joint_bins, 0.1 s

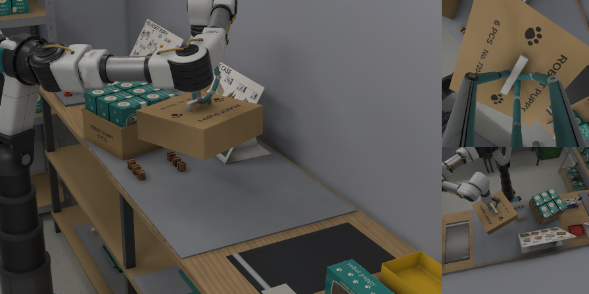R joints 114 77 -99 104 -81 102 -56, 427 -383 331, 0 1 -100, -10 -99 -1, 11, tips 0 -18 199, 6 7 196, -4 7 196. Torso joints 416. Base. Camera -1101 -1558 1044, 74 53 -41, 59 -81 1

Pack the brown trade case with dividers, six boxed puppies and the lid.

125 117 130 125 131 125 122 0 128 128 128 128 127 128 127 127 128 128 128 128 128
